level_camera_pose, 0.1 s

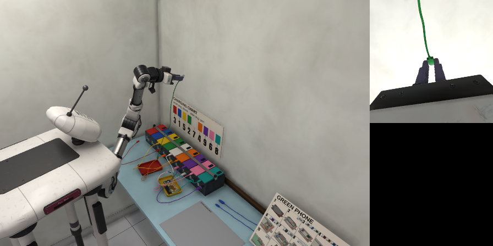R -14 561 1341, 75 30 59, -61 0 79, 15. Base. Camera 1297, 1 53 85, 100 -3 0
R496640585575530559439500579015 B500500500

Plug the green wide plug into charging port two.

R484640598568531567430499571000
